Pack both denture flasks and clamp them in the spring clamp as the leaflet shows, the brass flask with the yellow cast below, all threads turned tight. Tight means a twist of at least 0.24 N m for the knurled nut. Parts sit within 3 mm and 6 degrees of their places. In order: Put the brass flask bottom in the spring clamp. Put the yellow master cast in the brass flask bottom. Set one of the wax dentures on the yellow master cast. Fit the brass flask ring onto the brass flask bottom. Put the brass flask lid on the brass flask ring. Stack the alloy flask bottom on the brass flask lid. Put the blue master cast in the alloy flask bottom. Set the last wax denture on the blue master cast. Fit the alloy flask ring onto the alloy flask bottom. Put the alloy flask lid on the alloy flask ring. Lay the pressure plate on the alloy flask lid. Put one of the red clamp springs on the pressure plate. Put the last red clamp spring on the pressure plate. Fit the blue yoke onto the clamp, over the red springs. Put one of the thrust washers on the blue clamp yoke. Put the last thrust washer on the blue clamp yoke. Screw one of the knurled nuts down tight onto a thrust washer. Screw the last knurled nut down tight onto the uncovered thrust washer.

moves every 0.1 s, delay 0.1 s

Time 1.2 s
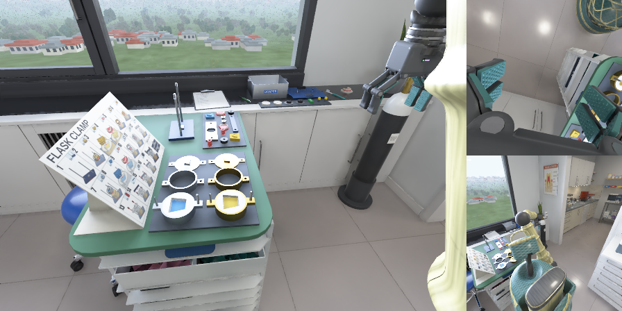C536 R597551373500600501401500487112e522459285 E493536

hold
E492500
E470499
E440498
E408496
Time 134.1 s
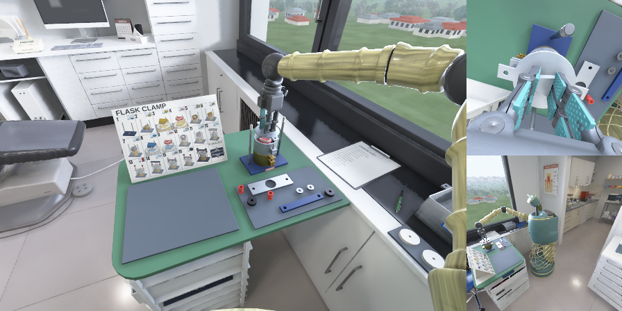C540 R535615434500600500539500408022e614533347 E495540

R499501499
hold
hold
hold
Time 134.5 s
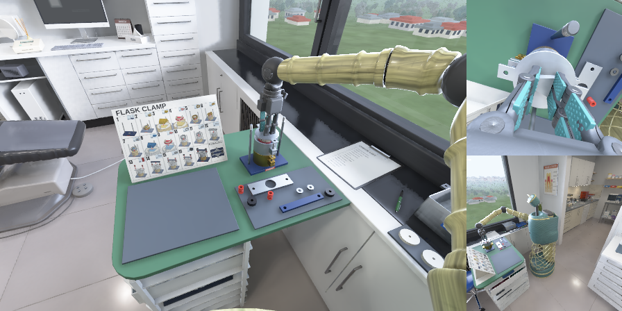C540 R535616434500600500539500408022e614533347 E495540

R499500499500499500500
R499502499
R499503499
R499503500
R499504500
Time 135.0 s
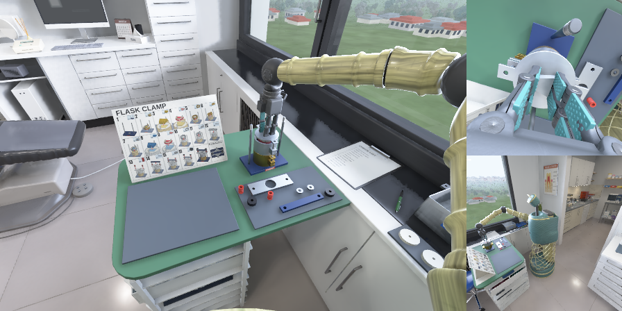C540 R535617433500600500539500408022e614534347 E495540

R499504499
R500504499
R500503500
R500503500500499500500
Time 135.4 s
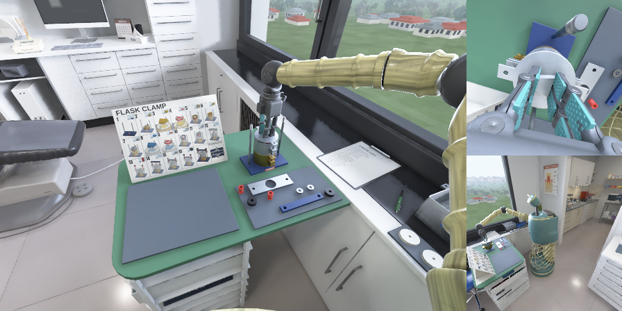C540 R535619433500600500539500408022e614534347 E495540

R499502500
R499501499
hold
R500500499
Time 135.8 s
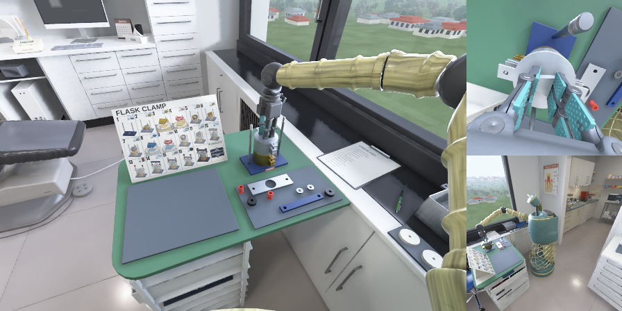C540 R535620433500600500540500408022e614535348 E495540

hold
hold
R499500500500500500526
hold
hold
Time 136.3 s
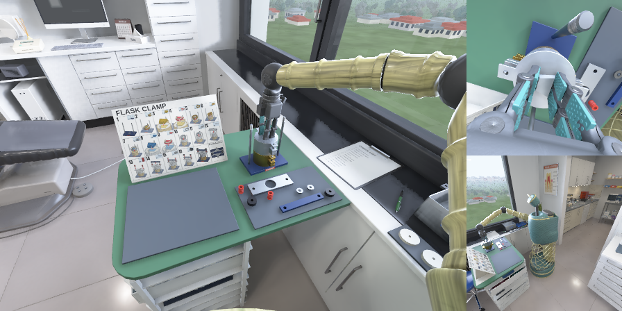C540 R535621433500600500540500408043e614535348 E495540

hold
hold
hold
R500493500500500500520
R500487499e503497497
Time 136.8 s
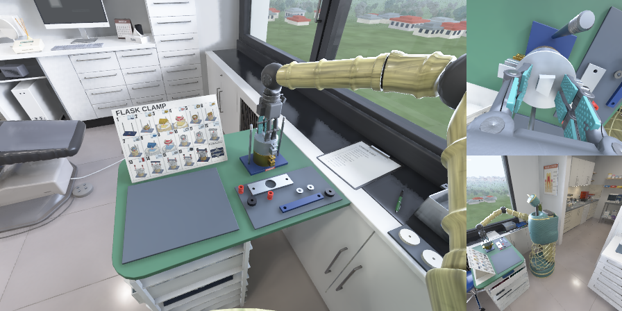C540 R535620433500600500540500408048e614534347 E495540

R501481493e506494494
R502479485e510490490
R504479472500501500500e518487484
R507483460500502500500e526487478
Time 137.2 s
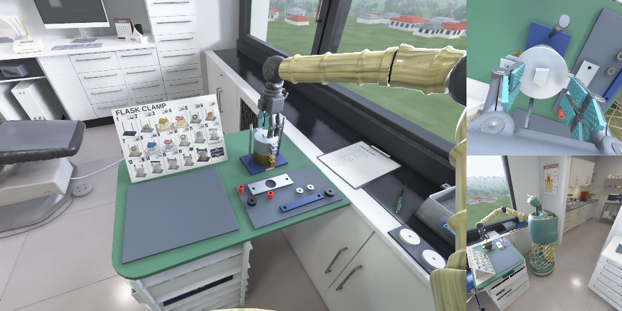C540 R536612429499600500540501408068e619530343 E495540

R509490453500502500500e529491476
R509499452499502500500e528495477
R508512455499502500500e525501481
R507525460499502500500e521507486
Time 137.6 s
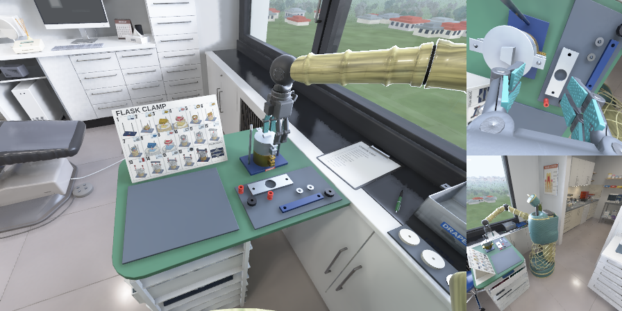C540 R539610409499600501537501407068e632528333 E495540

R505536470499502500500e514512494
R503544481e507515501
R501545491e500516507
R499541497e498516509
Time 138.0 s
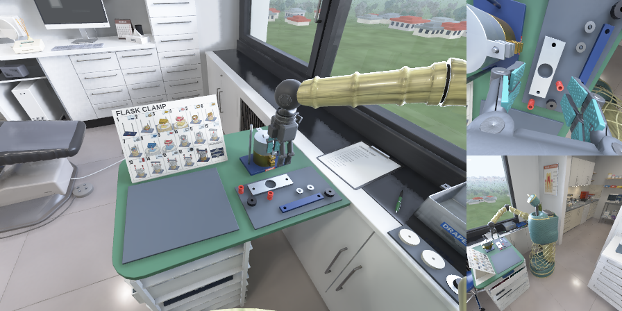C540 R541629397500600501535501406068e635534332 E495540

R499528499e498512507
R500517499
R500507499
hold
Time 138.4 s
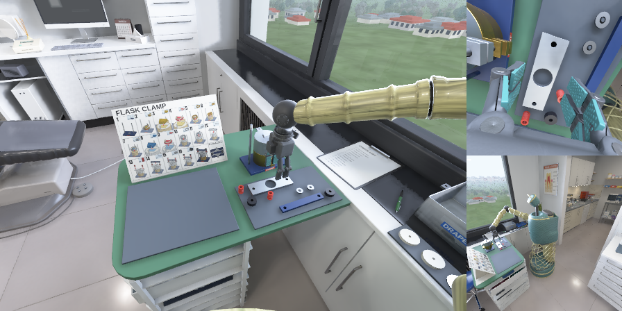C540 R541638397500600500535500406068e635537334 E495540

hold
R499504500
R499511500
R499521500500501500500
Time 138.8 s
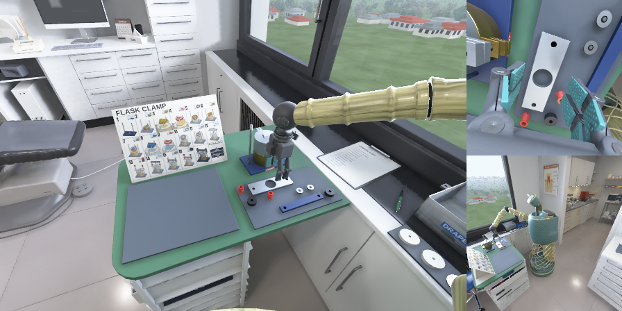C540 R541639397500600500535500406068e634538335 E495540

R499528499e498514507
R500529499
R500527499
R499518499
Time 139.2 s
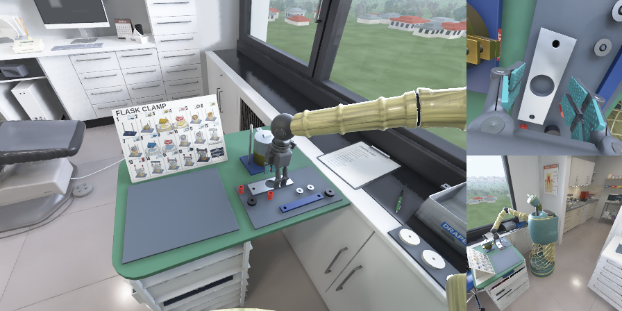C540 R541651397500600500534500406068e633543338 E495540

R499510500
R499504500
hold
hold
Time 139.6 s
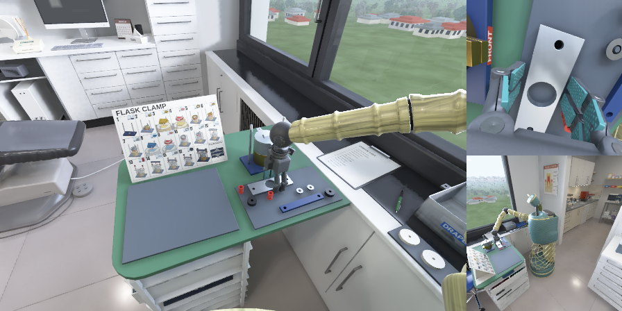C540 R541656397500600500534501406068e632544339 E495540

hold
R500500500500500500460
R500500500500500500460
R500500500500500500460
R500499500500500500490
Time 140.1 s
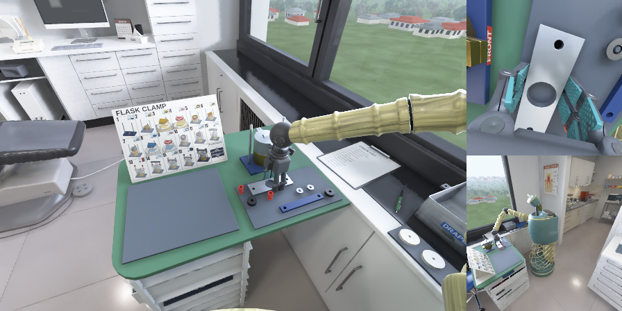C540 R541656397499600500534501406055e632544339 E495540

R500499500500500500490
R500499500500500500490
hold
hold
R499499499
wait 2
R500493500
R500486500e503496496
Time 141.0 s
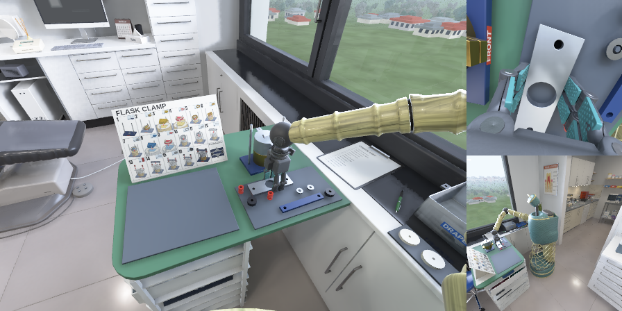C540 R541655396500600500534500406055e632544339 E495540

R499473500e505491493
R499461500e505485491
R500453500e505482489
R500450501e505481488
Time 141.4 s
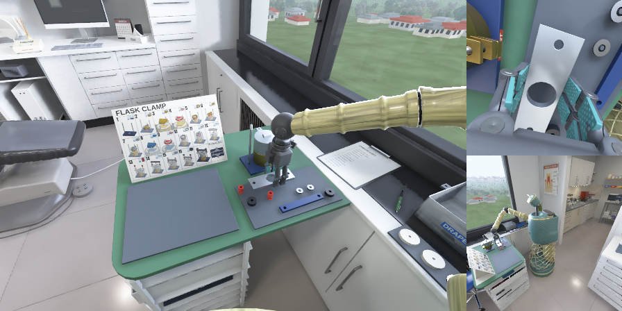C540 R541642397499600501534501406055e635538335 E495540

R499450506e502481490
R499451512e497482494
R498454519500499499500e493484499
R497456526500498499500e489486503
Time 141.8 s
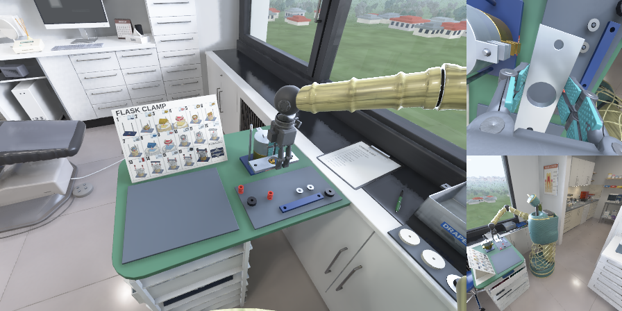C540 R541621400499600500534501406055e634530332 E495540

R497460531500498500500
R497464534
R497465538500499500500
R496469540500498500500e477495514
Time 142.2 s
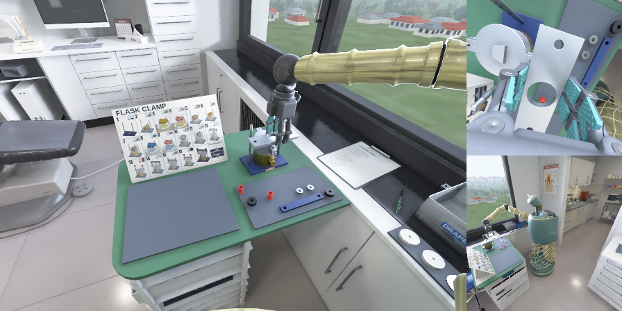C540 R540604414499600500537500407055e626525335 E495540

R496476540e477499516
R497484538501499500500e477500516
R497496529e482502513
R498507518e488506510
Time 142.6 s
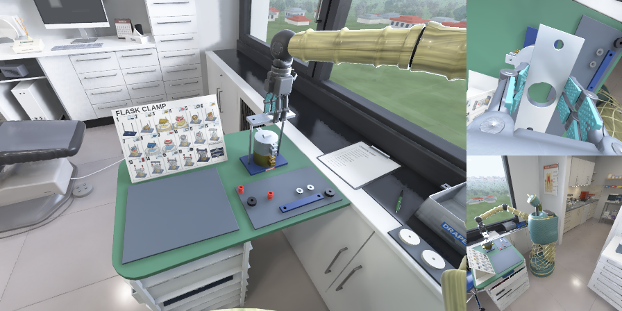C540 R539595431499600499539500408055e617525342 E495540

R499511509e495506506
R500511502e499504503
R499507499e501503501
hold
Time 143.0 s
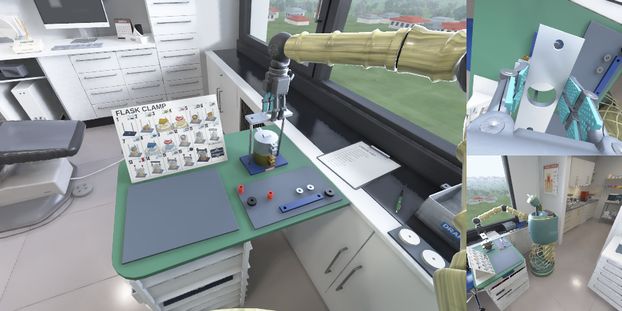C540 R539600435499600500539500408055e615527344 E495540

hold
hold
R500500499
R499501498
R499502498
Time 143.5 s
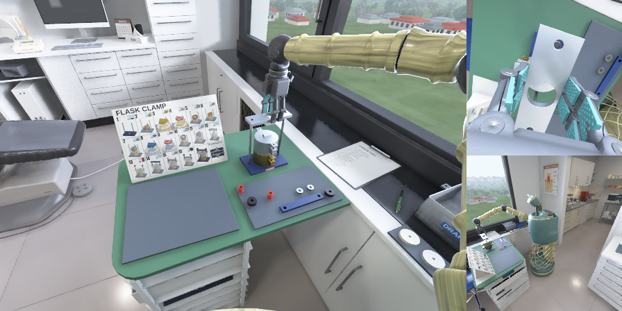C540 R539600435499600500539501408055e616528344 E495540

R499502499
R499503500
R500504500
R500504500
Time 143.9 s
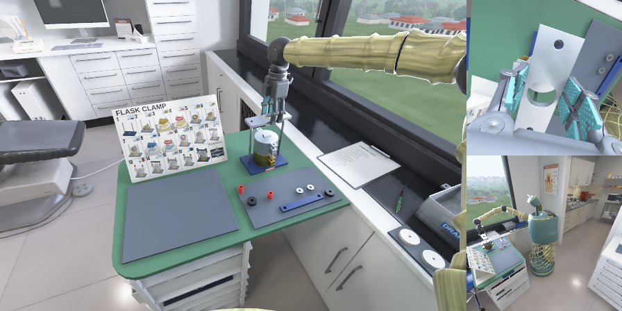C540 R538602435499600500539500408055e616528344 E495540

R500504499
R499504499
R499504500
R499505500
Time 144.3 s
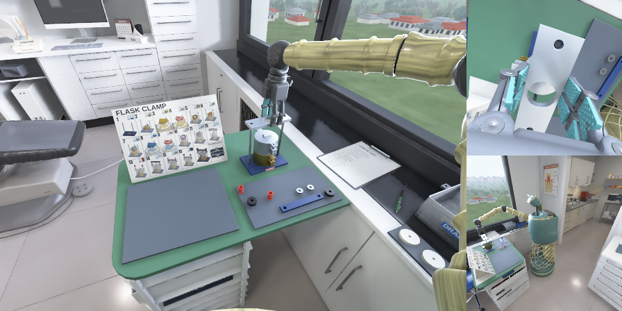C540 R538604435499600500539501408055e616529344 E495540

R500505499
R500504499
R499504499
R499503499
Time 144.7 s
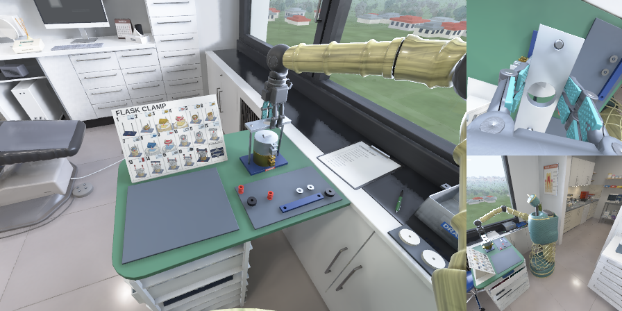C540 R538607435499600500539501408055e616530345 E495540

R499502500
R499501500
R499501499
R499502499
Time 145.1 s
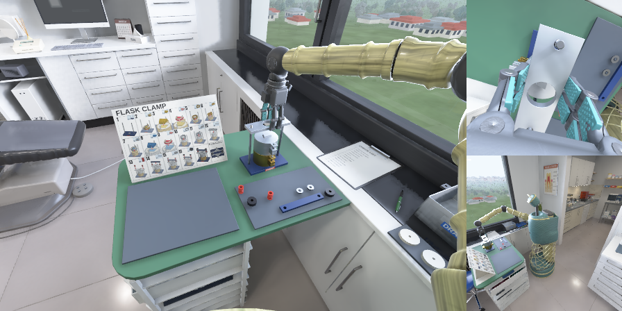C540 R538608435499600500539501408055e616530345 E495540

R500503499
R499504500
R499504500e501505502
R499504499
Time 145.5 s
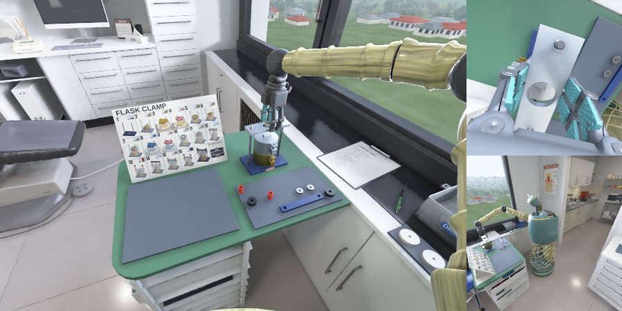C540 R538611435499600500539500408055e616531345 E495540

R500504499
R500504499
R499504500
R499504500
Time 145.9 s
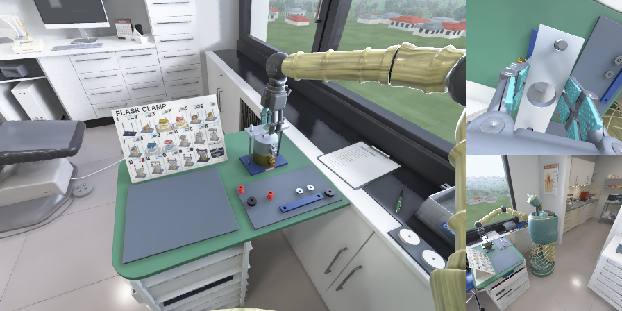C540 R538613435499600500539501408055e616533346 E495540

R499504500
R499504499
R500504499
R499505499
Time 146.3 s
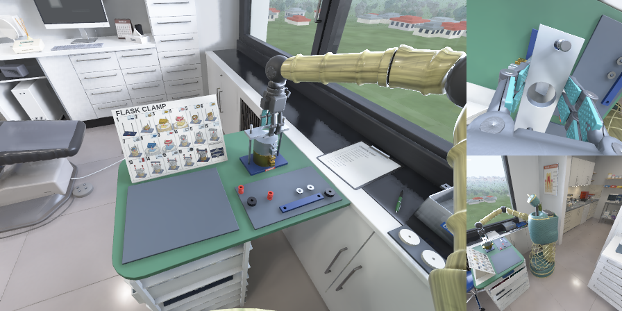C540 R538616435499600500539501408055e616533346 E495540

R499505500
R499504500
R499504499
R499504499
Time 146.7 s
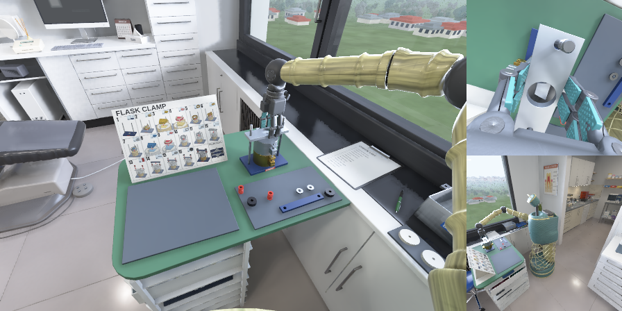C540 R538618435499600500539501408055e616534347 E495540

R499504499
R499504499
R499503499e501505501
R499501500
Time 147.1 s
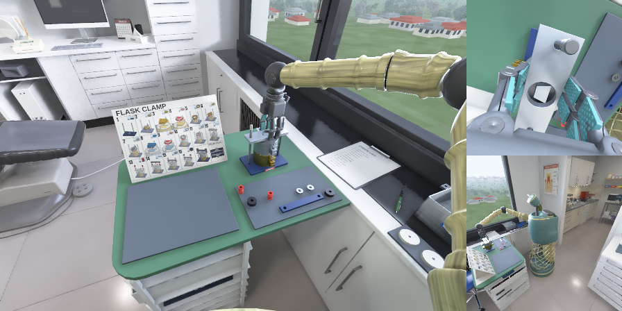C540 R538621435499600500539500408055e616536347 E495540

R499501500
hold
hold
R499500499500500500510
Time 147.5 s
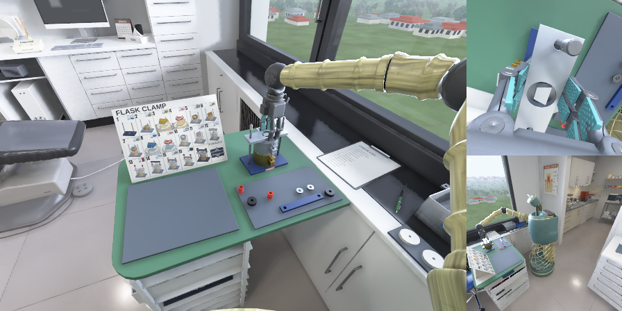C540 R538621435499600500539501408055e616536347 E495540

R499500499500500500508
hold
hold
hold
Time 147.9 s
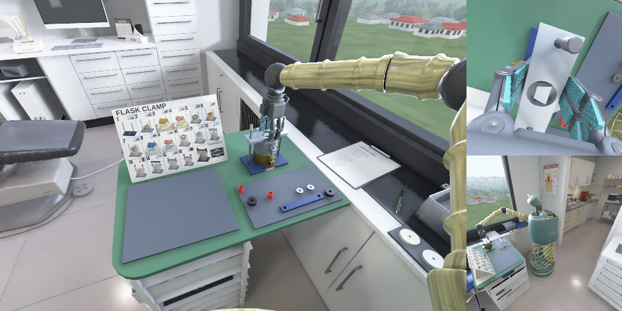C540 R538621435499600500539501408064e616536347 E495540

hold
R500493500
R500484499
R499470498
R497460495e500484494
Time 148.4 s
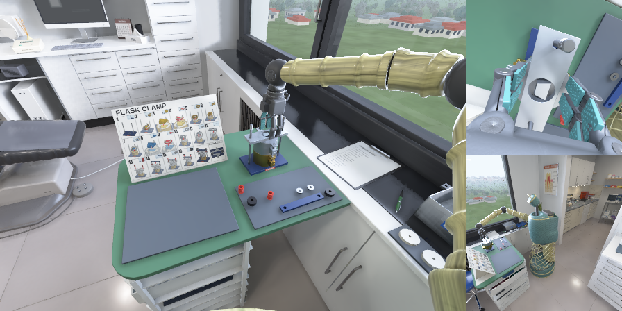C540 R538614434499600500539501408064e616532346 E495540

R491458487e502483492
R485464476e502481490
R478476466e502482490
R473488459499501499500e502486492
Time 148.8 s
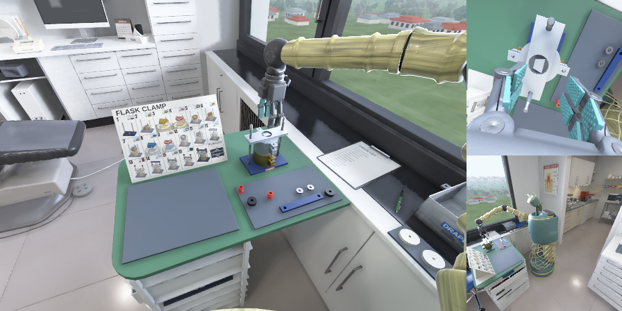C540 R532599425499600501539501408064e617524341 E495540

R472500456e501490494
R472511457500501500500e501494496
R473520459e499498500
R475527461499501501500e496501503
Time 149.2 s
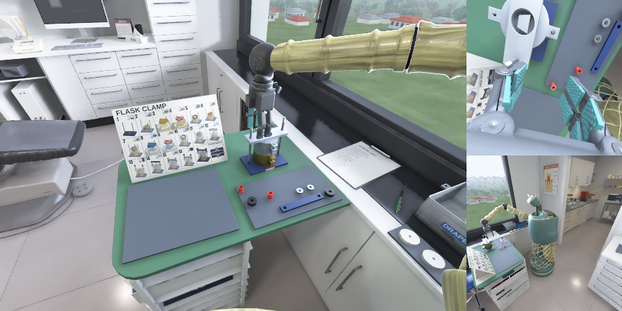C540 R520603406500600501537501407064e617521340 E495540

R477534465e494505506
R480539469499501500500e492508509
R483544473e491511511
R486546479e491514512
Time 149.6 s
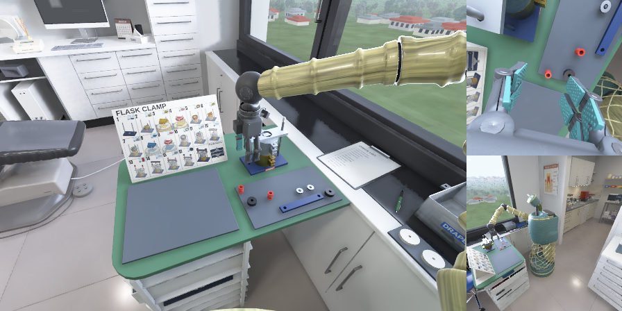C540 R511619392500600501536500407064e613524343 E495540

R491546485e492517513
R494542491500501501500e493517512
R496531495e495513508
R499519498e499509504
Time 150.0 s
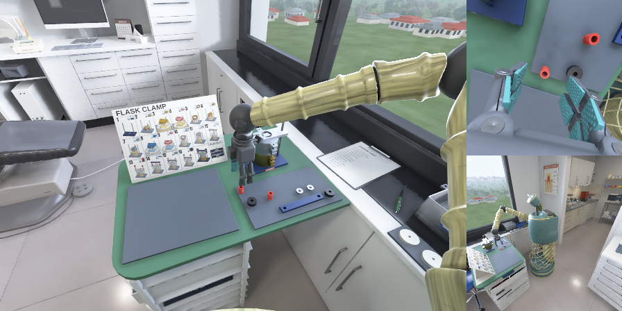C540 R508638387500600500535500406064e610531348 E495540

R500507499
hold
R500500500
hold
R500501500500500500470
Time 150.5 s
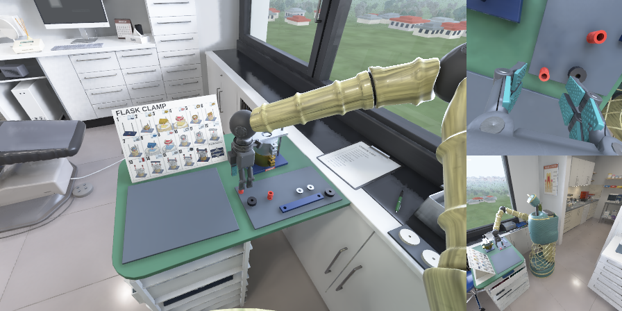C540 R508640387500600501535501406064e610532349 E495540

R499506500
R499513500
R499522500
R499527500e495515508
